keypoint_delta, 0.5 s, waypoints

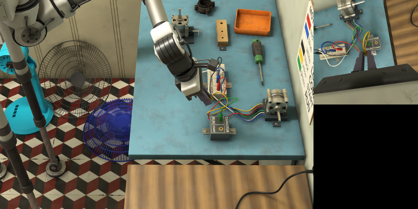R 103 1119 1022, 47 88 1, 0 1 -100, 10. Camera 1238, -3 74 67, 100 4 0

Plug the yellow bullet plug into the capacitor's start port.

R502565460565448485565448504
